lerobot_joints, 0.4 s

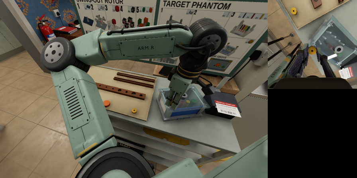R joints -13 111 62 126 -124 -98 -144, 393 -275 1008, 0 0 -100, 39 -92 0, 24. Torso joints 618. Base. Head -23 47. Camera 229 -31 1347, 63 -27 -73, -39 -92 0
{"j1.pos": -12.8, "j2.pos": 111.4, "j3.pos": 61.6, "j4.pos": 126.3, "j5.pos": -124.2, "j6.pos": -98.0, "j7.pos": -144.2, "grip.pos": 20, "t1.pos": 618.2, "forward.pos": 0.0, "left.pos": 0.0, "turn_left.pos": 0.0, "pan.pos": -23.0, "tilt.pos": 47.0}

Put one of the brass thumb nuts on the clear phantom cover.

{"j1.pos": -12.8, "j2.pos": 110.5, "j3.pos": 63.2, "j4.pos": 127.8, "j5.pos": -122.6, "j6.pos": -96.7, "j7.pos": -144.6, "grip.pos": 12, "t1.pos": 618.2, "forward.pos": 0.0, "left.pos": 0.0, "turn_left.pos": 0.0, "pan.pos": -22.9, "tilt.pos": 47.0}
